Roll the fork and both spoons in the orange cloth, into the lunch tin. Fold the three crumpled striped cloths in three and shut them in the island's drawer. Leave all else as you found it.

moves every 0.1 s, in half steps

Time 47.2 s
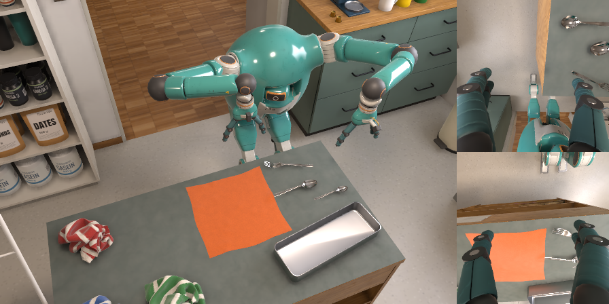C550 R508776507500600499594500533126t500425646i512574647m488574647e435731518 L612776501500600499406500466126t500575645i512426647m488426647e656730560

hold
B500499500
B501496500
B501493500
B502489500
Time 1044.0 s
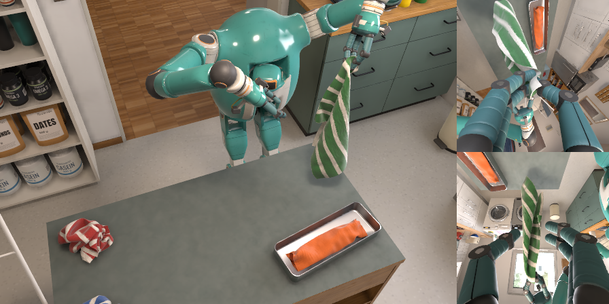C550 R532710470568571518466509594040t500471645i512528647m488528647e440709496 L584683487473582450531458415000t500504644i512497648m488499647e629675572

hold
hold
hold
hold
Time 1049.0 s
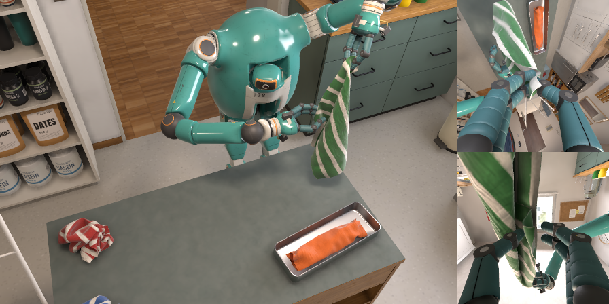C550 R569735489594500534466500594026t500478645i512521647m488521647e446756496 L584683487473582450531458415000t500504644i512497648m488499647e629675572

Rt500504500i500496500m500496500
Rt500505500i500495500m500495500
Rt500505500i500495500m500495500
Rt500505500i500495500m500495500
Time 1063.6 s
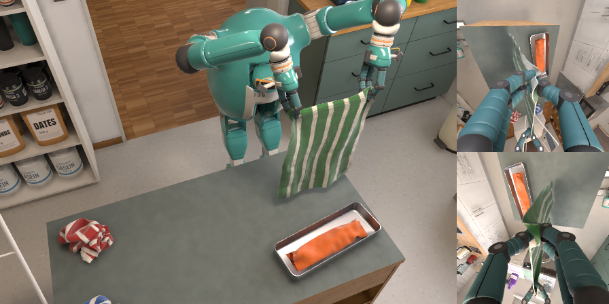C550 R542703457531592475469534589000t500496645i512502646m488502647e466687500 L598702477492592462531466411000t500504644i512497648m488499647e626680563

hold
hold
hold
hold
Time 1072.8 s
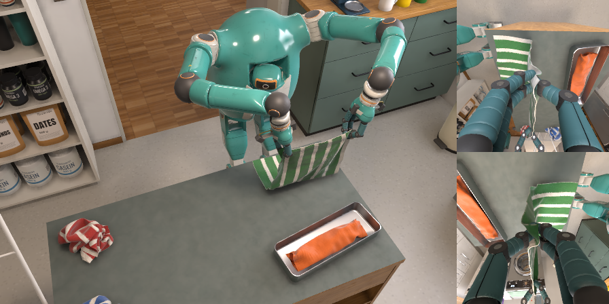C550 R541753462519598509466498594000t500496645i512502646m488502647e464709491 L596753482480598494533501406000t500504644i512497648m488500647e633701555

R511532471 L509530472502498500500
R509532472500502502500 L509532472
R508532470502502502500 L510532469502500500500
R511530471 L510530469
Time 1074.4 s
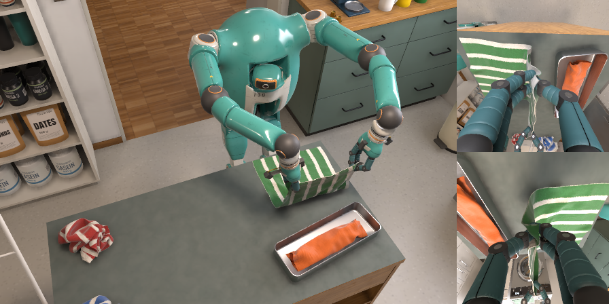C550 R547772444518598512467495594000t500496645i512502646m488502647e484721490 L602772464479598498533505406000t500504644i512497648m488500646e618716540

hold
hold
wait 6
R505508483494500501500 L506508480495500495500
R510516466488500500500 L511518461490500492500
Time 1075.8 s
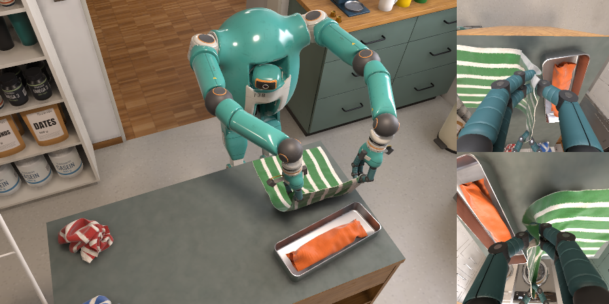C550 R549778437518598499467507594000t500496645i512502646m488502647e486723490 L605778455488598487533492406000t500504644i512497648m488500647e614719537

R498530500486500501500 L500532498490498492500
R495532507490500500500 L498534509493500493500
R493526518494500499500 L496526519493500497500e537488521
R491516526494500499500 L491518526494500499500
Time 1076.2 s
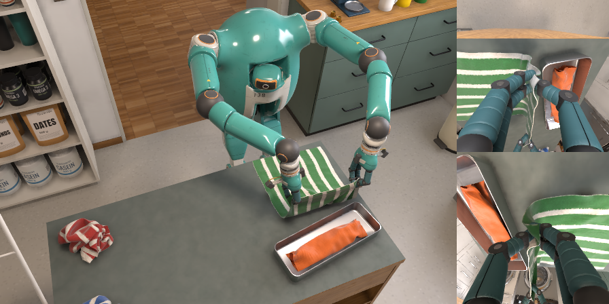C550 R549784438518598491466515593000t500496645i512502646m488502647e478724489 L605785456492598481533485407000t500504644i512497648m488500647e621719541

R488512533493500497500 L488510535494500499500
R485512538495500497500 L487510539496500499500
R487510537496500499500 L487510537496500499500
R488510535496500499500 L488514535495500497500
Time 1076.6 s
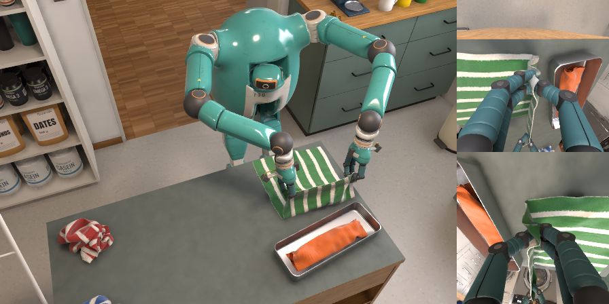C550 R546786446520597486467520592000t500496645i512502646m488502647e468723489 L602787464493597477533480408000t500504644i512497648m488500647e629715547

R488516533493500497500 L490518534493500497500
R488520531493500497500 L490520532493500497500
R488524531493500497500 L490524531493500497500
R489524529493500497500e476496503 L489524529493500497500
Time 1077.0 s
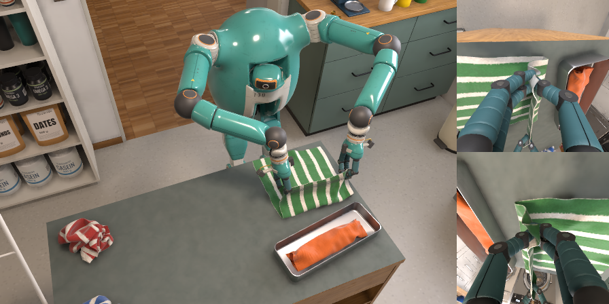C550 R543791453522596481467525591000t500496645i512502646m488502647e461724489 L599791470496596471532474409000t500504644i512497648m488500647e634713551

R491524528493500497500 L492526530493500497500
R489524529491500498500 L492526530493500497500
R489526529491500498500 L491526528491500498500
R489526527491502498500 L491526526491500498500
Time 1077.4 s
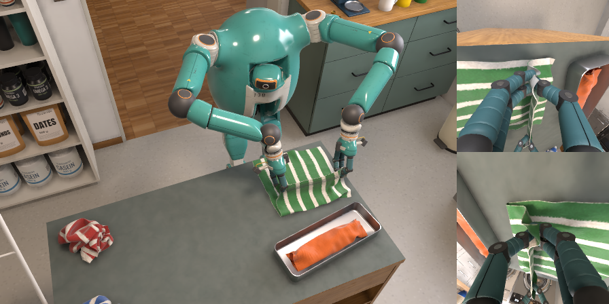C550 R541796459524594475468532589000t500497645i512502646m488502647e456724490 L597797476498594466532468411000t500504644i512497648m488500647e637713554

R491528526491500498500 L491526528491500496500
R491528526489500498500 L491528528489500496500
R488528525489500498500 L491528526489500496500
R490526524489500496500 L492526524491500498500
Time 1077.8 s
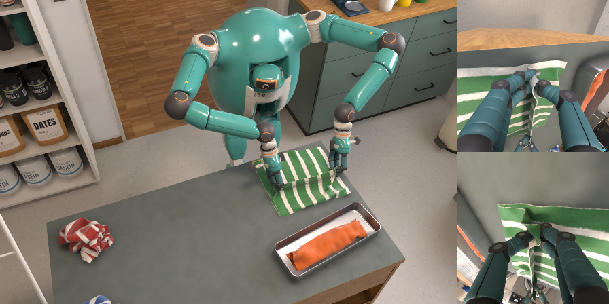C550 R539802464526591468469539587000t500497645i512502646m488502647e453727490 L595803482500591458531460413000t500504644i512497648m488500647e639714556

R495516515 L497516515
L499506506498500498500
hold
hold
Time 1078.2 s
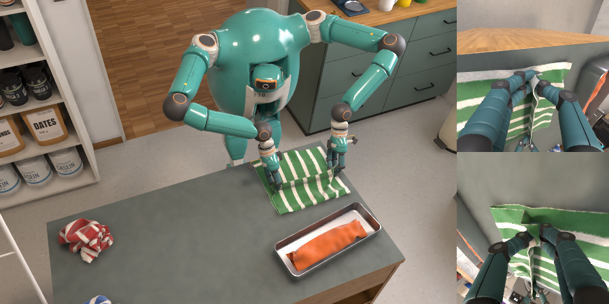C550 R539804466527590466469542586000t500497645i512502646m488502647e452728490 L595805484501590456530458415000t500503644i512497648m488500647e640716557

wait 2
Lt500477486i500523487
R498500502t500516490i500488493m500487492 Lt500485491i500515491m500512492
Rt500500497i500502498m500502497 L500500502t500501498i500500497m500497498
R498500502t500488500i500512500m500512499 Lt500512501i500489499m500486500
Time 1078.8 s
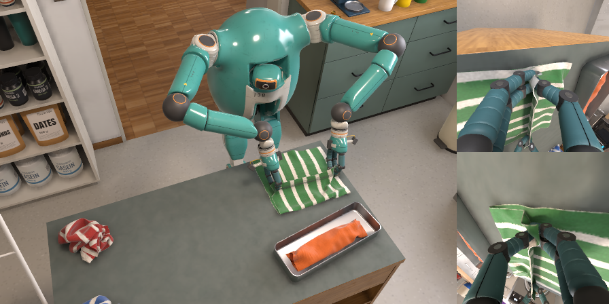C550 R539804467527590466469542586000t500496644i512503646m488503646e452728490 L595805484501590456530458414000t500503644i512496647m488498646e640716557

R498500502t500486501i500514501m500513500 L500500502t500514502i500488499m500485500
R498500502t500486502i500514502m500513501 L498500502t500514502i500488499m500486500
Rt500494501i500507501m500506501 L498500502t500506501i500494500m500494500
Rt500499500i500502500m500501500 Lt500501500i500499500m500499500
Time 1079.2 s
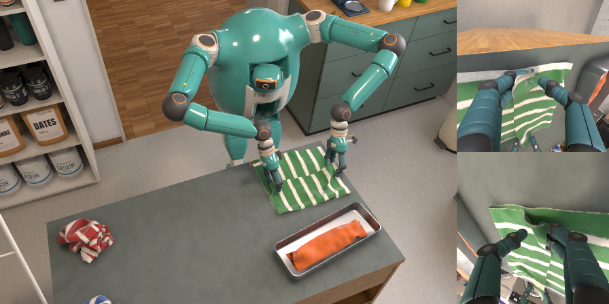C550 R538804467527590466469542586018t500482645i512517647m488517646e451728490 L595805485501590456530458415018t500518645i512483646m488483646e640716557

Ri500499500m500499500
hold
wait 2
R498500509500502500500 L496500509502500502500
R495500517502502502500 L493500518505500503500e500490502
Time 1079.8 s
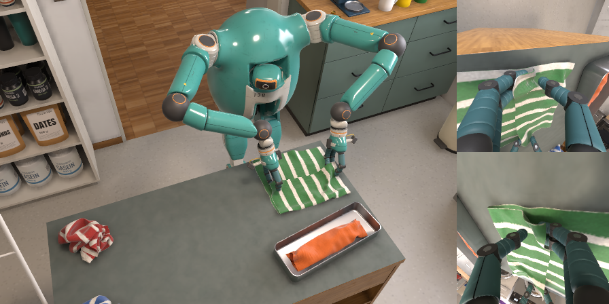C550 R538804468527590466470541586016t500483645i512516647m488516646e451728490 L594805486500590457531459414016t500517645i512484646m488484646e640716557

R492498522505500503500 L492498522507500503500
R492498522507500503500 L492498524507500503500
R494498522509500502500 L494498522509500502500
R494498522511500502500 L494498522509500504500
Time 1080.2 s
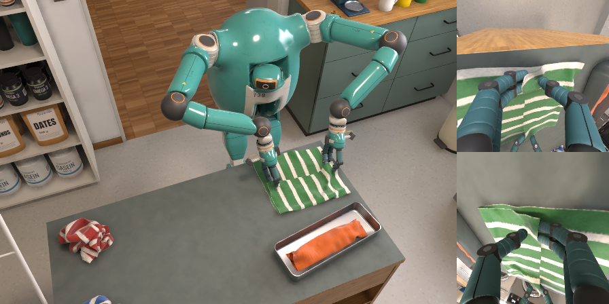C550 R536804474525593472469535588016t500483645i512516647m488516646e450728491 L592805492498593463532465412016t500517645i512485646m488484646e641713558

R494496522511500502500 L492496520509500504500
R492496522511500504500 L492494520511502504500
R492494522511500504500 L492494520511502504500
R494494520509500504500e500486500 L494496520511500504500
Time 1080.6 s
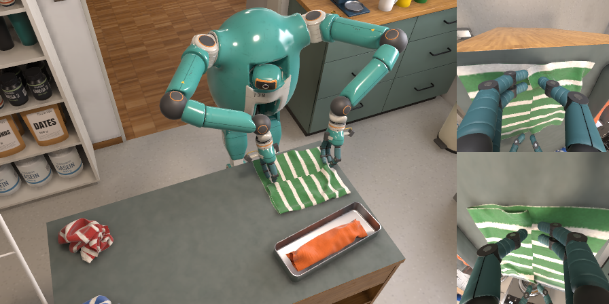C550 R535803478522595478469528591016t500483645i512516647m488516646e450727491 L590804496495595469532472409016t500517645i512485646m488484646e641712559

R496498511 L496498513
R499500504502500500500
R500500502502500500500
hold
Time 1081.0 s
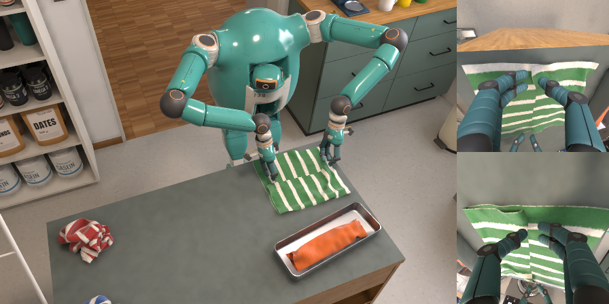C550 R534803479522596480468526591016t500483645i512516647m488516646e450725491 L590803497495596471532474409016t500517645i512485646m488484646e641712559

L500500500
R498500500t500495500i500505500m500505500 L498500502502500500500t500505500i500495500m500495500
R494494511505500505500t500489500i500511500m500511500 L494494513508498498500t500511500i500488500m500489500
R488490523510502510500 L490488522514498497500
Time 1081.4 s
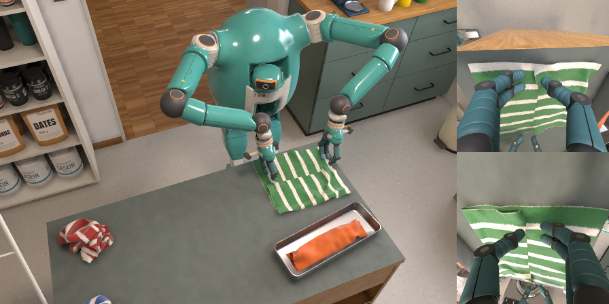C550 R533802481519596482468523592029t500476645i512522647m488522646e450725491 L589803499496597475533478408029t500524645i512478646m488478646e641711559

R487488529513502514500 L487488527518498497500
R486492531513500514500 L487492529518498497500
R487496529511500514500 L487496529515498495500e486486489
R488500531511500512500 L487500529515500495500e486488489
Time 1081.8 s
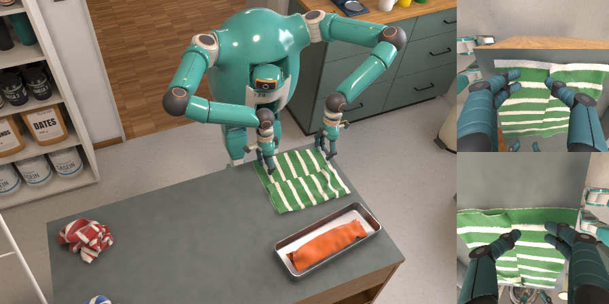C550 R530801488509599490467512593038t500472645i512527647m488527646e452723490 L587801505499599487533488406038t500528645i512473646m488474646e638709557

R488502531510502510500 L489502529516500497500e488496490
R485504529508502511500 L489504529514500497500
R488508531508500509500 L488508531512500498500
R489510529508500509500 L489512529510498498500
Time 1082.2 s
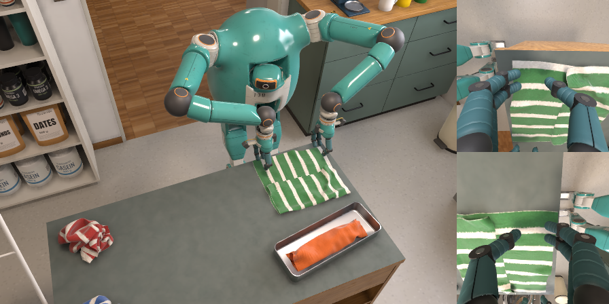C550 R527802494502600497467504594038t500472645i512527647m488527646e454723490 L584802512501600497533497406038t500528645i512473646m488474646e636708555

R491508518 L493508518
L497502507502500500500
hold
R500500500
L500502498
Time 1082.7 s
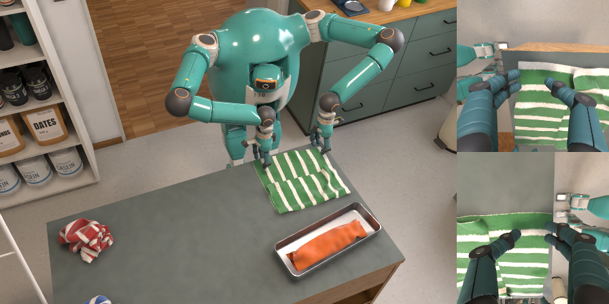C550 R526803496500600498467502594038t500472645i512527647m488527646e454723490 L583803514501600498534498406038t500528645i512473646m488474646e635709554

R500508502 L500508500
R499516504 L500514500502500502500
R497518507502500502500 L502518500
R499516504 L502518500
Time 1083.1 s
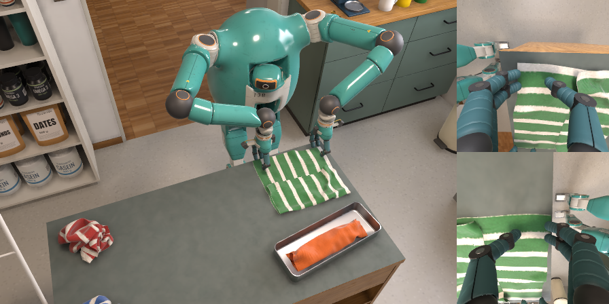C550 R526806497500600499467501594038t500472645i512527647m488527646e455725490 L584806514500600499534499406038t500528645i512473646m488474646e635711553

R500510502
hold
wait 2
L500502500
R500502500 L500504500
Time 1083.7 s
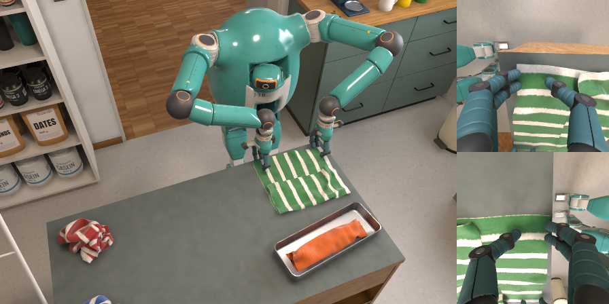C550 R526807497500600499467501594038t500472645i512527647m488527646e455726490 L584807514500600499534499406038t500528645i512473646m488474646e635711553

R500504500 L500506500
R500506500 L500508500
R500506500 L500508500
R500506500 L500508500
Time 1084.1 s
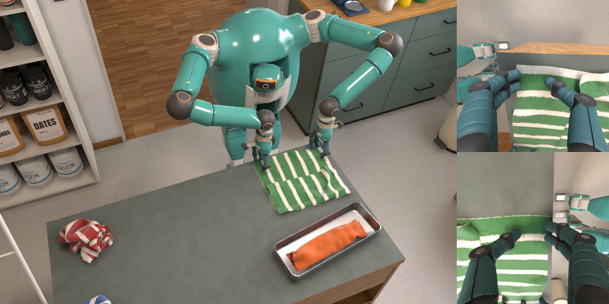C550 R526808497500600499467501594038t500472645i512527647m488527646e455726490 L584808514500600499534499406038t500528645i512473646m488474646e635712553

R500506500 Lm500499501
R500506500 Li500500501
Lt500497499i500501500m500501500
Rm500501501 Lt500492498i500505499m500505499
L500508500500500500500t500488497i500508499m500508499
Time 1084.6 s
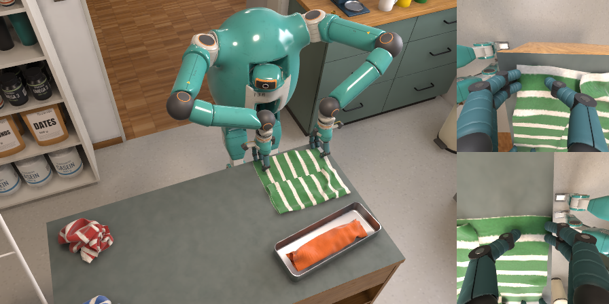C550 R526808497500600499467501594038t500471645i512526646m488526646e455727490 L583808514500600500534500406033t500525644i512474645m488475645e635712553

Ri500501501 Lm500507499
Rt500501501 Lt500495499i500505500m500505500
R500506498 Lt500500501
Rm500502501 Lt500503502i500503501m500503501
Rt500505500i500496500m500497500 Lt500501501i500504500m500504500
R500506500t500506500i500495500m500495500 Lt500492497i500511498m500510498
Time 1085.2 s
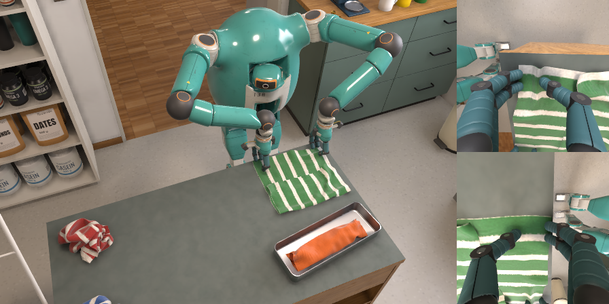C550 R526808497500600499467501594037t500472646i512526647m488526647e455726490 L583808514500600501533501406025t500519644i512476646m488477646e635712553

L503504493t500482493i500518495m500518495
Rt500501499i500494500m500495500 L503504493t500480491i500521494m500520494
R498506500i500499500m500495500 Lt500484493i500516495m500516495
R498504500m500495500 L500502500t500489495i500512496m500512496
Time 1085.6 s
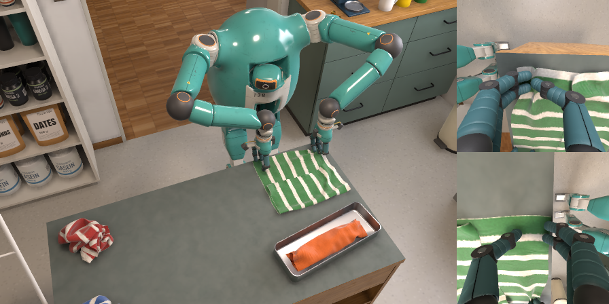C550 R526808497500600499467501594033t500473646i512526647m488522647e455726490 L584809514500600500534500406000t500506639i512490642m488490643e635713553

Rm500494500 L500504500t500488495
L500506500i500512496m500513496
Rm500497499 Lt500487494m500513495
R499506496500500500500t500510498i500492498m500491497 Lt500487494i500512495m500513495
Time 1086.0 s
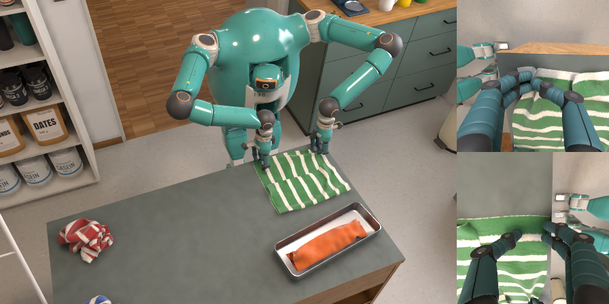C550 R526808498500600499467501594032t500474645i512525647m488521647e455726490 L583809514500600499534499406000t500505640i512491643m488492643e635713553

Rt500520493i500484495m500484494 L500508498t500486493i500513495m500513495
R501506496t500526489i500478492m500478491
Rt500520491i500481493m500482493
Rt500512495i500487496m500488496 Lm500514494
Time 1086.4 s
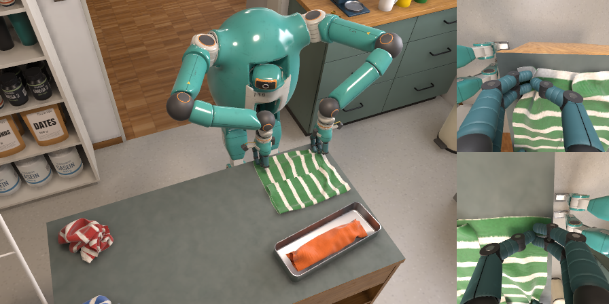C550 R526809497500600499467501594000t500497637i512506641m488503640e455727490 L583809514500600500534499406000t500505640i512491644m488492644e635713553

Rt500488508i500509506m500509506 L500500500i500514494
Rt500490508i500506506m500506506
Rt500492507i500504505m500504505 Lt500485492
Rt500499503m500500503 Lm500514494
